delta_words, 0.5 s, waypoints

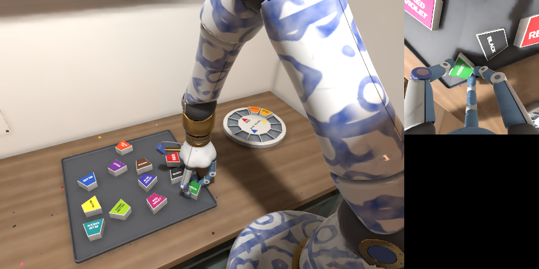R 0 556 484, 0 100 0, 51 0 86, 28, tips 0 -44 148, 9 5 148, -9 5 148. Base. Camera 1385, 2 63 78, 100 -3 0

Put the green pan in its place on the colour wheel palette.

R right 1 up 27 away 1 tipaway 0 close 15t500510499i496492497m505492496 B500500500
